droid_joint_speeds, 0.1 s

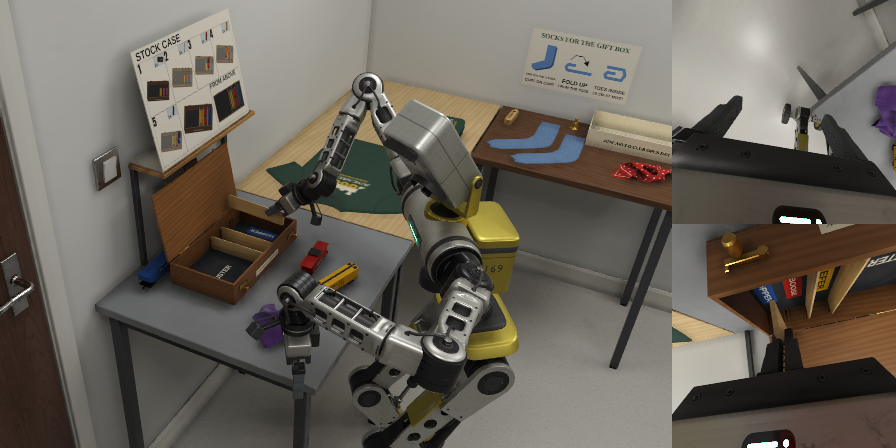R joints -26 132 6 137 43 -61 -56, 426 -365 116, 63 -41 -66, 55 84 0, 4. L joints 111 64 -99 103 101 -98 39, 424 315 161, 0 0 -100, 0 -100 0, 110. Torso joints 322. Base. Camera 548 1336 1199, -15 -82 -55, -99 14 6

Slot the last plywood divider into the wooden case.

[-0.14, 0.00, 0.05, 0.05, -0.11, -0.09, 0.13, 1.00, 0.00, 0.01, 0.00, 0.01, 0.00, 0.00, 0.01, 0.00, 0.000, 0.000, 0.000, 0.00]
